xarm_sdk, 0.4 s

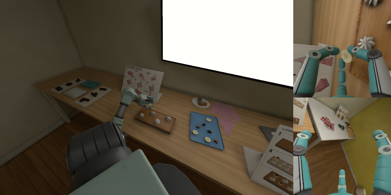R 258 -469 581, 84 -45 -29, -32 -86 40, 142, tips 0 -82 147, 71 41 147, -71 41 147. L 429 547 102, 75 -3 -67, -36 -85 -37, 25, tips 0 23 146, 14 -8 144, -20 -13 146. Base. Head 56 37. Camera 71 74 621, 44 66 -61, 83 -56 0
right.set_servo_cartesian([257.9, -468.8, 580.8, 126.3, -60.5, 29.1])
right.set_gripper_position(850)
right.move_thumb(0.0, -81.8, 146.7)
right.move_index(70.7, 40.8, 146.7)
right.move_middle(-70.7, 40.8, 146.7)
left.set_servo_cartesian([428.6, 547.3, 102.5, -150.6, -40.2, -43.1])
left.set_gripper_position(152)
left.move_thumb(0.0, 22.8, 145.8)
left.move_index(13.6, -7.6, 143.8)
left.move_middle(-20.3, -12.6, 146.2)
base.move(0.0, 0.0, 0.0)
head.move(56.2, 37.4)

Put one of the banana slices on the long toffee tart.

right.set_servo_cartesian([258.4, -468.9, 580.6, 126.6, -60.5, 28.9])
left.set_servo_cartesian([395.6, 567.7, 59.1, -150.9, -40.0, -32.9])
left.set_gripper_position(61)
left.move_thumb(0.0, 18.2, 144.3)
left.move_index(14.8, -8.5, 144.3)
left.move_middle(-15.6, -6.4, 143.7)
base.move(-0.1, 0.0, 0.0)
